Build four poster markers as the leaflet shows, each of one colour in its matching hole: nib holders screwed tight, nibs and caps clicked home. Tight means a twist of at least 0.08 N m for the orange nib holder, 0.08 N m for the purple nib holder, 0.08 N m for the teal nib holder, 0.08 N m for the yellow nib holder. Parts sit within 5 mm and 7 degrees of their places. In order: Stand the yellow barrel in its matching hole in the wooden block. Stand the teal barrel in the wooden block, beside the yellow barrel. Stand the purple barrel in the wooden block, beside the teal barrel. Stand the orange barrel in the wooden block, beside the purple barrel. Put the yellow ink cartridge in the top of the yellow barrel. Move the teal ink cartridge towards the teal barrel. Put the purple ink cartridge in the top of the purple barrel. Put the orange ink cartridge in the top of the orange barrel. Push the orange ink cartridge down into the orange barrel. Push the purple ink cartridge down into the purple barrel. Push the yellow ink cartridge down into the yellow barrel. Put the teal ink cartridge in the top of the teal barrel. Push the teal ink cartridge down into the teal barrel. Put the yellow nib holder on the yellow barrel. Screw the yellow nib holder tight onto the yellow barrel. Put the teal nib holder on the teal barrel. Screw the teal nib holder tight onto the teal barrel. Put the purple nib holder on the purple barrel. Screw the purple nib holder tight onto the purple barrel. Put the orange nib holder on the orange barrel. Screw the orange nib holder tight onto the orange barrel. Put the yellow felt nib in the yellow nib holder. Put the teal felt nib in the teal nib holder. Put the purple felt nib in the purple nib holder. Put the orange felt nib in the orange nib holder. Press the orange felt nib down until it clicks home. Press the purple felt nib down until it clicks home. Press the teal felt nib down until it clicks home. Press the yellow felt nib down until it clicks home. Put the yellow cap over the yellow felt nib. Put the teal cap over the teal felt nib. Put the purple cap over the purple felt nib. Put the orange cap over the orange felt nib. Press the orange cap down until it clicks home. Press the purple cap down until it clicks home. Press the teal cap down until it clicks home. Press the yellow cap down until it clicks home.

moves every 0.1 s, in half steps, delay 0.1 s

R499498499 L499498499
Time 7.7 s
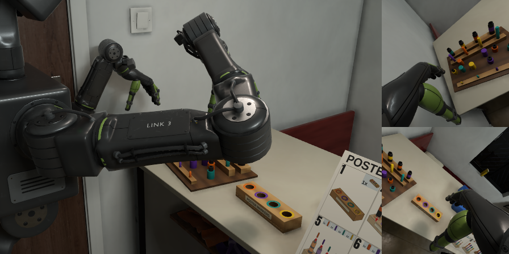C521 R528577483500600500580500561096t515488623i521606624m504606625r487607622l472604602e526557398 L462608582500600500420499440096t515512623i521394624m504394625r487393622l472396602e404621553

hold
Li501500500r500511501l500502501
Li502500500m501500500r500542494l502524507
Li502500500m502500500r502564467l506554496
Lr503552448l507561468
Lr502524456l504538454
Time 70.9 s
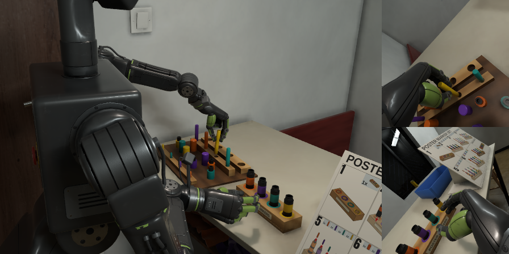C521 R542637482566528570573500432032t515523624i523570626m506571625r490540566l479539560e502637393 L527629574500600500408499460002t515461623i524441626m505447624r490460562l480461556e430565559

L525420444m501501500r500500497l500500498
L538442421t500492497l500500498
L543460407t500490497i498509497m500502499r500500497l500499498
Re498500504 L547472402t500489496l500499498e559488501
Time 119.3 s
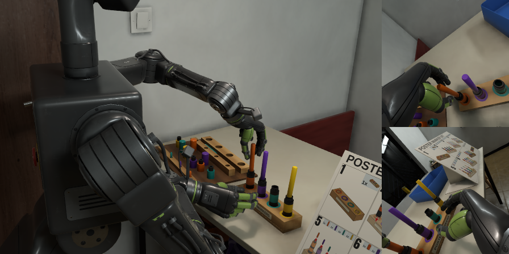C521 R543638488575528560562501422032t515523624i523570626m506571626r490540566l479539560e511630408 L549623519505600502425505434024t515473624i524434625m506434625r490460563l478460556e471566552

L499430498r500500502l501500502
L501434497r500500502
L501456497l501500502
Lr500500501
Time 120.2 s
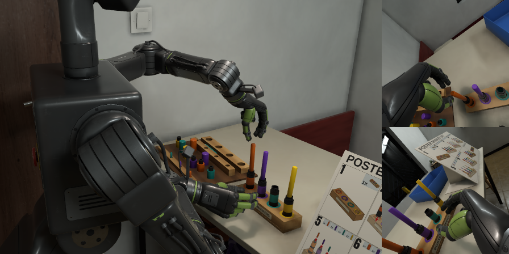C521 R543638488575528560562501422032t515523624i523570626m506571626r490540566l479539560e511630408 L550609519505600502425505434024t515473624i524434625m506434625r490460566l478461560e471561552

Lt528485497i502476501m500487504r500501505l501500501
Lt547466485i503451493m500465504r499493532l500500514
Lt546450468i502437478m499433491r494453553l492477541
Lt521443457i501451475m498433478r493408534l483436537
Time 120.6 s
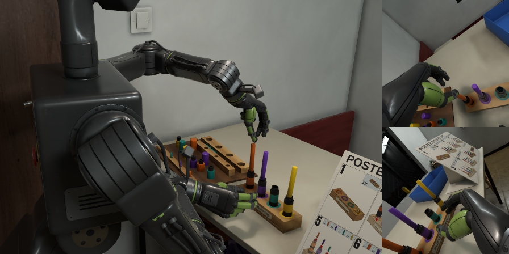C521 R543638488575528560562501422032t515523624i523570626m506571626r490540566l479539560e511630408 L550609519505600502425505434033t553453618i526398624m507410630r489460586l479462568e471561552

Lt495453463i500472479r494408502l481422513
Lt491474478i500489489r497444482l487443489
Lt495492494i498499500m499496497l496478488
Lt500508506i493523519m499517511r501505504
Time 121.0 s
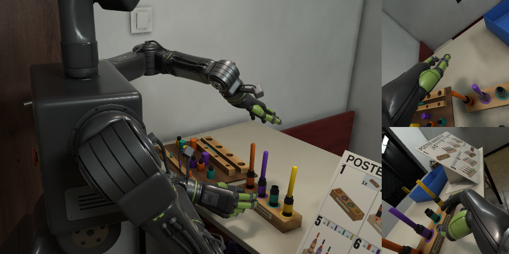C521 R543638488575528560562501422032t515523624i523570626m506571626r490540566l479539560e511630408 L550609519505600502425505434028t561399575i527359599m505353608r483362604l460385592e471561552

Lt493521513i490556529m499570515r502545517l502516509
Lt481534512i493579522m501598482r506587497l511559507
Lt469543501i497570506m502579455r506586460l517575478
Lt471535493i501542497m502535454r504551451l514556462
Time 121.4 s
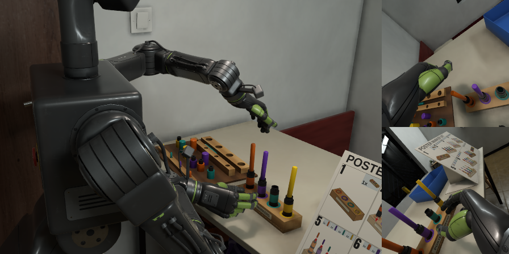C521 R543638488575528560562501422032t515523624i523570626m506571626r490540566l479539560e511630408 L550609519505600502425505434000t547424589i517424629m504440611r488430614l467423603e471561552

Lt481523493i501516497l509520463
Lt490511496
Lt495504499i500503499m500500497r501500494l501500494
L499498498501508497500t497502499i500502499r500500495e487496506
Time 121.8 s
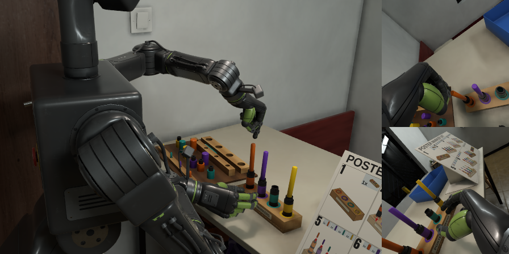C521 R543638488575528560562501422032t515523624i523570626m506571626r490540566l479539560e511630408 L550609519505600502425505434000t523455582i517450625m506456576r490460571l477461561e471561552

L497498499501522494500t499501499
L496500501500532490500t499500499l500500499
L497502502502536489500
L497498502503538486500i500498501
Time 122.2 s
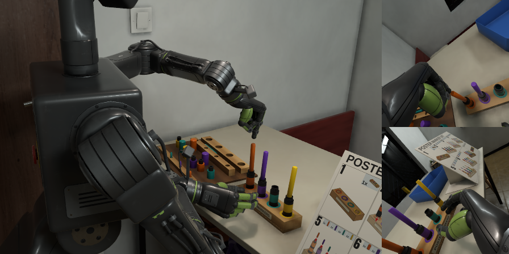C521 R543638488575528560562501422032t515523624i523570626m506571626r490540566l479539560e511629408 L550609520510599501415509448000t522456581i518454624m506456574r490460566l478462560e463562555

L497498499501536487500
L497500499502536489500
L497502499502536489500
L497504499500534490500
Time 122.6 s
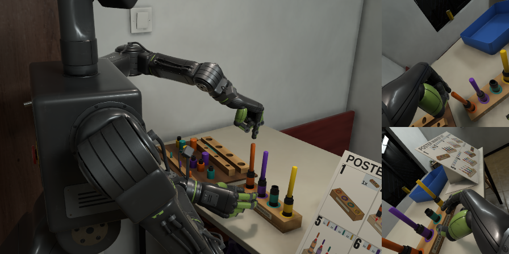C521 R543638488575528560562501422032t515523624i523570626m506571626r490540566l479539560e511629408 L550610520519598499405518473000t521456581i518452625m506456574r490460566l477462560e453564558

L497506499500528490500
L497506499502520492500
hold
hold
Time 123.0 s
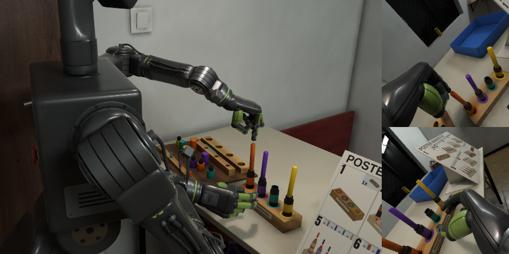C521 R543638488575528560562501422032t515523624i523570626m506571626r490540566l479539560e511629407 L549611520524597495403524491000t521456581i518452625m506456574r490460566l477462560e448565559

hold
L492492491498516501500
L485488486498532501500
L484492487500532500500
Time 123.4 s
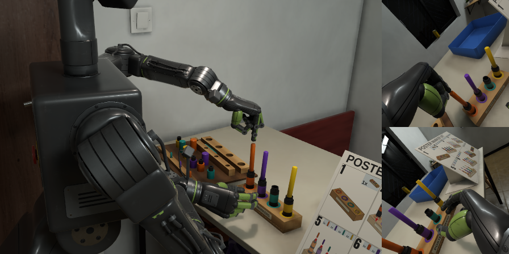C521 R543638488575528560562501422032t515523624i523570626m506571626r490540566l479539560e511629407 L548610519523597493403523499000t521456581i518452625m506456574r490460566l477462560e446564559

L488502489500526500500e485492503
L493504493499516498500e492492503
L497500495
hold
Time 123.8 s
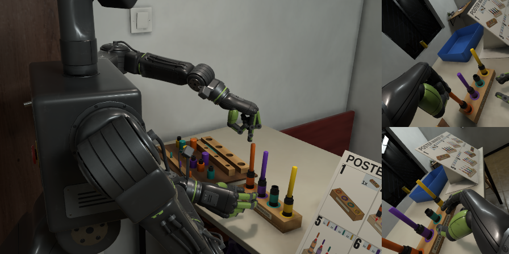C521 R543638488575528560562501422032t515523624i523570626m506571626r490540566l479539560e511629408 L546611518523597488404524514000t521456581i518452625m506456574r490460566l477462560e444562559

hold
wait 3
L499500498
hold
hold
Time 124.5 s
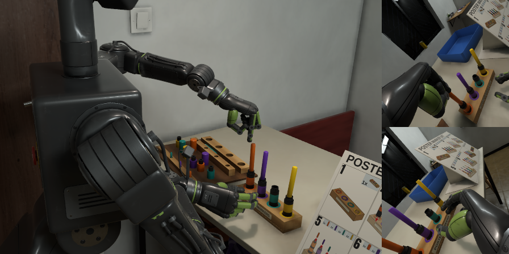C521 R543638488575528560562501422032t515523624i523570626m506571626r490540566l479539560e511629408 L546611518523597488404524514000t521456581i518452625m506456574r490460566l477462560e444562559

hold
L507492503
L514490510
L517496510
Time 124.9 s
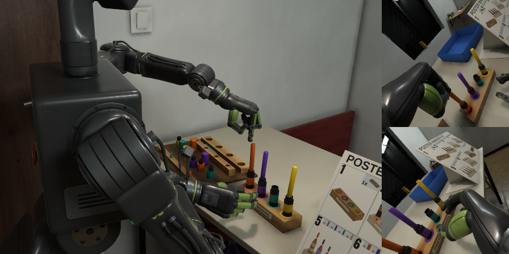C521 R543638488575528560562501422032t515523624i523570626m506571626r490540566l479539560e511629408 L548610519523597488404524514000t521456581i518452625m506456574r490460566l477462560e445562559

L512504507
L505506504501500502500
hold
hold
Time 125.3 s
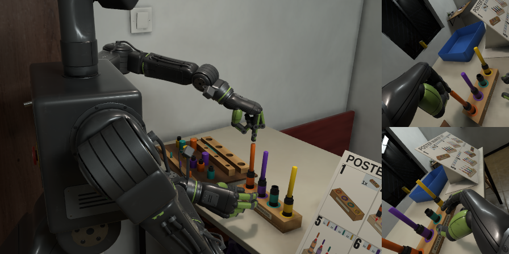C521 R543638488575528560562501422032t515523624i523570626m506571626r490540566l479539560e511629408 L549611520522597489404523514000t521456581i518452625m506456574r490460566l477462560e446562559

hold
L499500496
L499506496501500497500
L499520496
L496532498
L495534496
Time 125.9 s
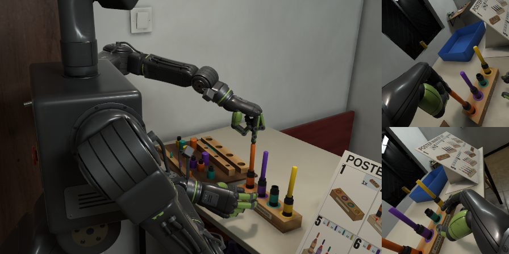C521 R543638488575528560562501422032t515523624i523570626m506571626r490540566l479539560e511629408 L550613520524596489404526514000t521456581i517451625m506456574r490460566l477462560e446564559

L493542497
L496532501
L496526501i500504499
Li500506498
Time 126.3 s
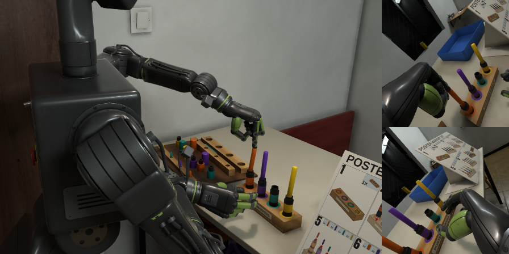C521 R543638488575528560562501422032t515523624i523570626m506571626r490540566l479539560e511629408 L550617520525596488405527514000t521456581i517448626m506456574r490460566l477462560e446565559

hold
Li501507498
L496528501i501508497
L496546501i501508497
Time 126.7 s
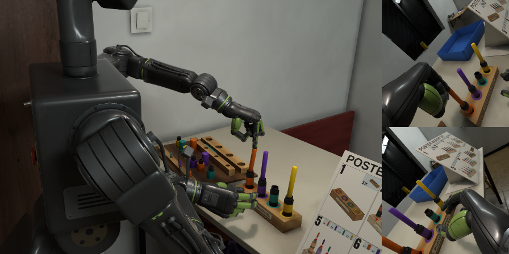C521 R543638488575528560562501422032t515523624i523570626m506571626r490540566l479539560e511629408 L550617520525596488405527514000t521456581i517449625m506456574r490460566l477462560e446565559

L496558501
L494562499i501505498
L494562499i500502499
L496564501i500501500
